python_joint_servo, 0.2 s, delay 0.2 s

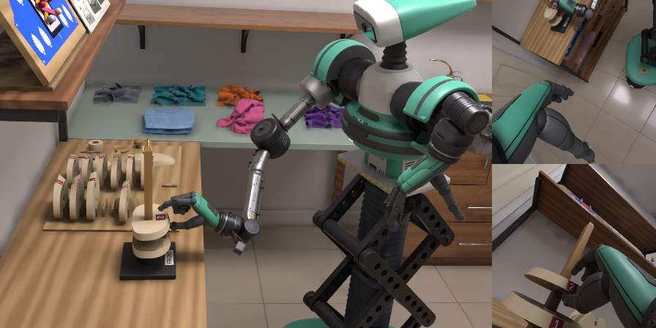R joints 55 6 -90 53 -60 -89 120, 649 -63 140, 91 -35 -22, 20 -9 98, 21, tips 15 21 124, 15 70 125, 6 44 74, -10 41 66, -21 39 60. L joints 70 97 -42 97 108 -101 -43, 338 494 362, -23 27 -93, -60 72 36, 96, tips 15 12 123, 21 -106 124, 4 -106 125, -13 -107 122, -28 -104 102. Torso joints 285. Base. Camera 1141 1220 910, -44 -80 -41, -88 46 6
right.servo_j([0.954, 0.105, -1.569, 0.934, -1.041, -1.553, 2.088])
right.gripper.move(0.021)
right.move_thumb(0.015, 0.021, 0.124)
right.move_index(0.015, 0.070, 0.125)
right.move_middle(0.006, 0.044, 0.074)
right.move_ring(-0.010, 0.041, 0.066)
right.move_little(-0.021, 0.039, 0.060)
left.servo_j([1.213, 1.690, -0.726, 1.701, 1.894, -1.770, -0.758])
left.gripper.move(0.096)
left.move_thumb(0.015, 0.012, 0.123)
left.move_index(0.021, -0.106, 0.124)
left.move_middle(0.004, -0.106, 0.125)
left.move_ring(-0.013, -0.107, 0.122)
left.move_little(-0.028, -0.104, 0.102)
torso.move(0.285)
base.move(0.000, 0.000, 0.000)

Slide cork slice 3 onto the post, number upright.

right.servo_j([0.932, 0.131, -1.531, 1.012, -0.970, -1.512, 2.030])
right.gripper.move(0.020)
right.move_middle(0.006, 0.044, 0.075)
right.move_little(-0.022, 0.039, 0.059)
